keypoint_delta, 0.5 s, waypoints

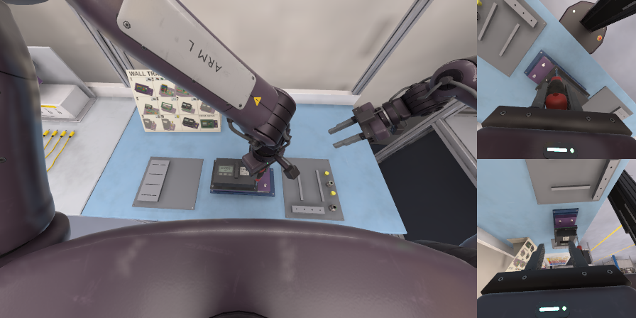R 323 429 325, -67 75 0, 0 -1 -100, 48. L 66 469 218, 0 100 0, -84 0 -55, 33. Base. Head 0 60. Camera 692, 0 87 49, 100 0 0

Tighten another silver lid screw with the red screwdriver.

R500500500 L501496499527499519472500483 B500500500
